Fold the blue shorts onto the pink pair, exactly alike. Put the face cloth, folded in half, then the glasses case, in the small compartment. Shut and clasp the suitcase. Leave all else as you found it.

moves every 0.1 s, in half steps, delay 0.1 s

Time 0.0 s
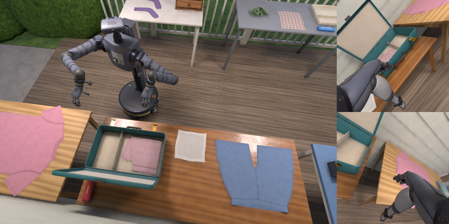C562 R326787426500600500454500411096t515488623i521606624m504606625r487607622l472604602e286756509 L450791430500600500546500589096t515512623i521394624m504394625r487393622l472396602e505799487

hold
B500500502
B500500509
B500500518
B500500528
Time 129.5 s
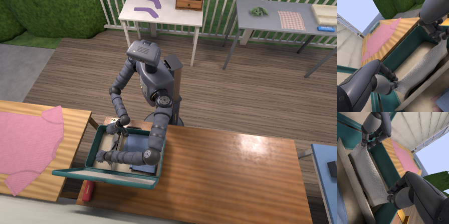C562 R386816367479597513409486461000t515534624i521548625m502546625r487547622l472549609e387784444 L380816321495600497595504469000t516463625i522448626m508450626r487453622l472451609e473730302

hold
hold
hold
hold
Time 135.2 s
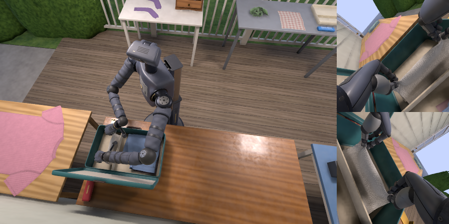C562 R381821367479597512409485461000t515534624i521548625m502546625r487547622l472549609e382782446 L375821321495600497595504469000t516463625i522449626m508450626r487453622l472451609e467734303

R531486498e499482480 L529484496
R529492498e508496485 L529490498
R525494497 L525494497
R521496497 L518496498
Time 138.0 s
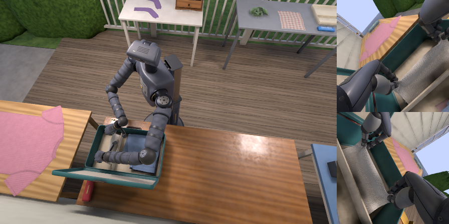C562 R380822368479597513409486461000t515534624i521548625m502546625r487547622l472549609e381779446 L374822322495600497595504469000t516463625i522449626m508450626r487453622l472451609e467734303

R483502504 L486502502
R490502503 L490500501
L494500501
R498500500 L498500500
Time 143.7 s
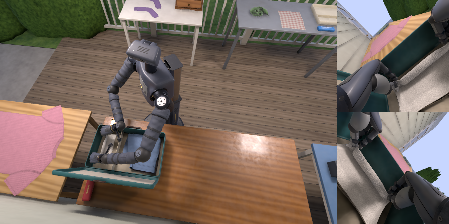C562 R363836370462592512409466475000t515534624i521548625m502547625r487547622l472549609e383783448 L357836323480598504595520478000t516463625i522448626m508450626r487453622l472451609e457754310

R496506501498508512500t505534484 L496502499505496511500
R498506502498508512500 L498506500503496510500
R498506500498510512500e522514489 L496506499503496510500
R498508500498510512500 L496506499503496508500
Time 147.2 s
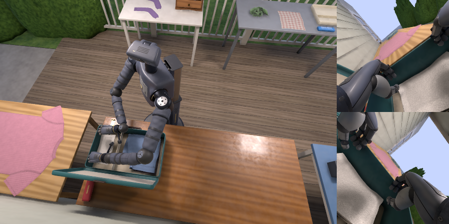C562 R364825369451586515413453483020t515529624i521565625m504564625r487565621l473567609e388785444 L358824323469595507593532484020t515471624i521436625m504435625r487435622l472434609e462746306

R512456500502490484500 L514456498494506487500e486422498
R514456500502488482500e487494504 L512454498494508487500e486426502
R512456502502488482500e477484509 L512456500494508485500e492438503
R512456500502486482500 L512456500494508483500e497448504
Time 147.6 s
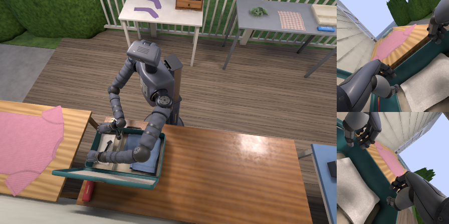C562 R367815369461591513410465475020t515529624i521565625m504564625r487565621l473567609e384783446 L361815322479598505595522479020t515471624i521436625m504435625r487435622l472433609e459730305

R512456500505486480500 L514456500492508483500e504456503
R514460500505488480500 L514460500492508485500e506470501
R514464498504488482500 L512466500492506487500e508482499
R510472497504490486500 L510472501493506489500
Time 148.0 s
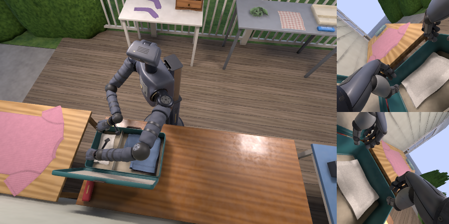C562 R370806369473596512409479466020t515529624i521564625m504564625r487565621l473567609e380779448 L364806322490600500596509472020t515471624i521436625m504435625r487435622l472433609e459721306

R506480499503494490500 L508478499497504492500
R504490501501496494500 L504488501499502496500
R502496500500498498500
R500500500
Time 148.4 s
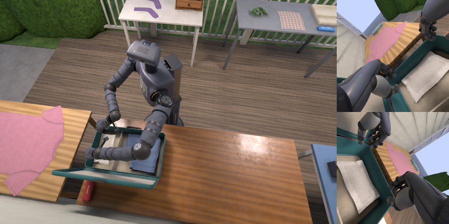C562 R372802369479597512409485461020t515529624i521565625m504564625r487565621l473567609e378778447 L366802322495600497595504470020t515471624i521436625m504435625r487435622l472433609e461718306

L500500500
hold
B501500494
B502500482
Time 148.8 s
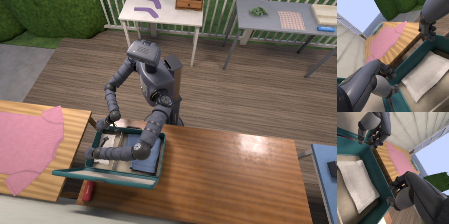C562 R372803369479597513409485461020t515529624i521565625m504564625r487565621l473567609e378778447 L366802322495600497595504470020t515471624i521436625m504435625r487435622l472433609e461718306

B503500468
R495500503 L495500503 B505500457
L495500505 B506500447
R497500504 B507500438
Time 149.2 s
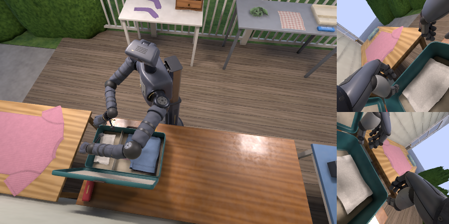C562 R363802380480597515406485470020t515529624i521565625m504564625r487565621l473567609e378777455 L353802333495600498592504460020t515471624i521436625m504435625r487435622l472433609e448718307

B508499431
L500500502 B509499426
B509499424
L500500502500502500500 B509499424
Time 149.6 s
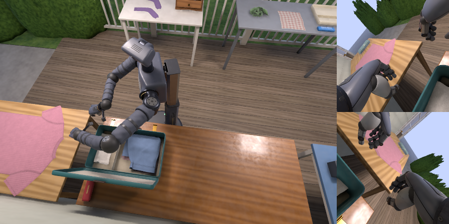C562 R350802404484597519402485491020t515529624i521565625m504564625r487565621l473567609e380778474 L329803361495600499581504442020t515471624i521436625m504435625r487435622l472433609e418718315

R502500502 B509499425
L500498500500500500500 B508499428
B507499434
L502498500 B506499443
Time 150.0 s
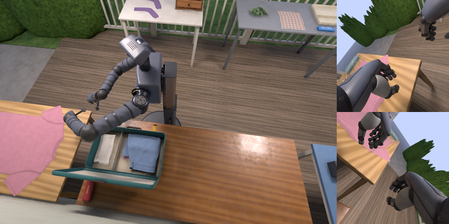C562 R341803432488597522402485513020t515529624i521565625m504564625r487565621l473567609e386778494 L312803395495600500566504425020t515471624i521436625m504435625r487435622l472433609e388719330

B506500452
B505500463
R501500496 L501500496 B503500474
L501500496 B501500487
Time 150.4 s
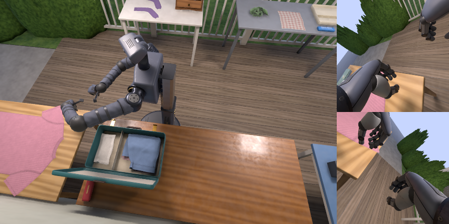C562 R339803450491597523405485526020t515529624i521565625m504564625r487565621l473567609e393778506 L305803417495600501555504417020t515471624i521436625m504435625r487435622l472433609e370719344

R501498496 L503498494 B500500496
B500500499
B500500497
R500500500 B501500495
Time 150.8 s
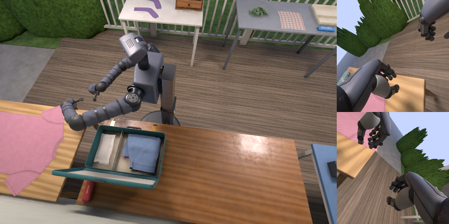C562 R339802451492597523405485528020t515529624i521565625m504564625r487565621l473567609e394778508 L305802419495600501554504416020t515471624i521436625m504435625r487435622l472433609e368719346

B501500493
B501500492
B501500491
B501500490
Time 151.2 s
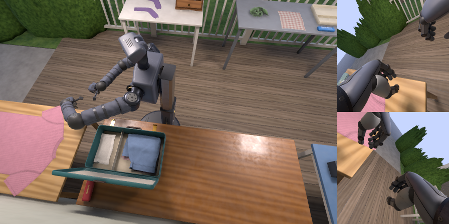C562 R339803454492597524406485530020t515529624i521565625m504564625r487565621l473567609e395778509 L304803423495600501552504415020t515471624i521436625m504435625r487435622l472433609e366719348

B501500489
B501500487
B502500486
B502500485
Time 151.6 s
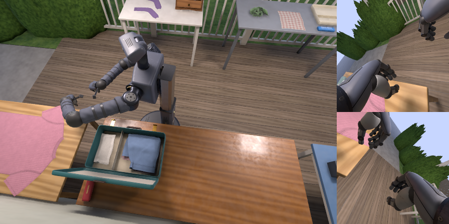C562 R339803459493597524407485533020t515529624i521565625m504564625r487565621l473567609e397778511 L303803428495600502549504413020t515471624i521436625m504435625r487435622l472433609e362719351

B502500485
B502500484
B502500483
B502500483
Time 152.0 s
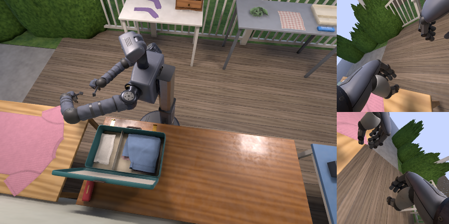C562 R340802465494597524408485537020t515529624i521565625m504564625r487565621l473567609e400778515 L302803436495600502545504411020t515471624i521436625m504435625r487435622l472433609e357719357

B502500482
B502500482
B502500482
B502500483
